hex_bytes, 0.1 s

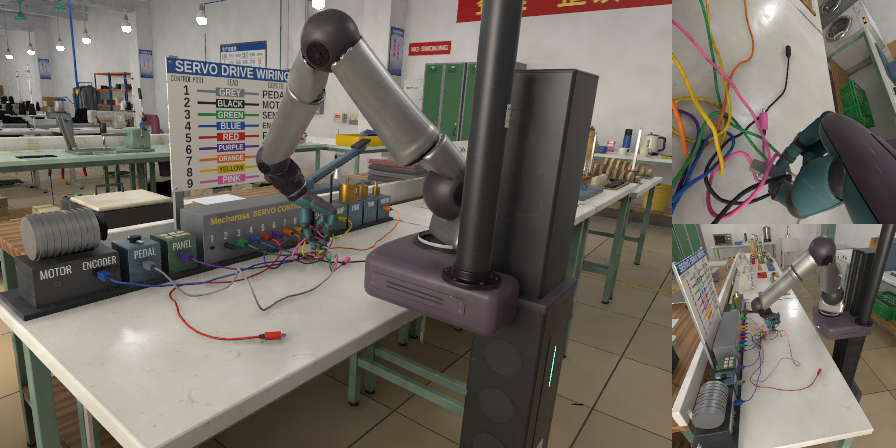R -28 331 1099, 8 99 -15, 89 0 45, 4, tips 15 33 124, 16 58 125, 7 45 63, -10 42 56, -22 42 51. Base. Camera 403, 1 25 97, 100 -4 0

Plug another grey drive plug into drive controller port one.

7F17FB7F87D1799799FFF800800800800800800800800800800800800800800800800800800
